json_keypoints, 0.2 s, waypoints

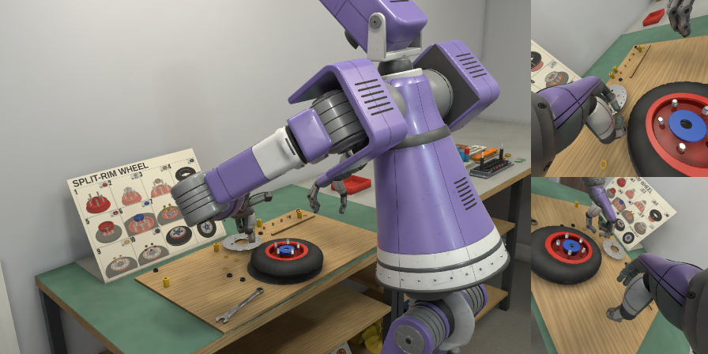R 355 -176 123, 0 0 -100, 87 49 0, 59, tips 15 10 124, 21 84 125, 4 84 125, -13 84 121. L 457 35 67, -9 -10 -99, -76 64 0, 2, tips 17 -34 106, 18 -60 108, 6 -44 75, -10 -40 66. Base. Camera -591 967 709, 69 -65 -31, -70 -71 -5
{"right": {"points": [355.5, -175.5, 242.8, 321.2, -195.4, 123.0, 389.6, -156.6, 122.7], "thumb": [15.2, 10.0, 123.8], "index": [21.2, 83.6, 125.3], "middle": [3.7, 83.7, 125.2], "ring": [-12.5, 83.7, 121.3]}, "left": {"points": [467.8, 47.8, 185.9, 448.9, 42.6, 67.0, 466.0, 28.1, 67.0], "thumb": [17.2, -34.5, 106.1], "index": [18.1, -60.1, 107.8], "middle": [6.3, -43.6, 74.5], "ring": [-10.0, -40.1, 66.2]}, "base": [0.0, 0.0, 0.000]}

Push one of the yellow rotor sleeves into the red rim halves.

{"right": {"points": [355.5, -175.4, 242.5, 321.4, -195.1, 122.7, 389.4, -156.5, 122.4], "thumb": [15.1, 10.3, 123.8], "index": [21.8, 84.0, 125.4], "middle": [3.7, 83.6, 125.2], "ring": [-12.5, 83.3, 121.3]}, "left": {"points": [513.6, 58.2, 176.0, 498.8, 59.0, 56.4, 515.4, 44.1, 56.3], "thumb": [17.1, -34.3, 106.8], "index": [17.5, -59.6, 107.5], "middle": [6.2, -43.4, 73.8], "ring": [-10.3, -40.1, 66.6]}, "base": [-0.1, 0.1, 0.000]}
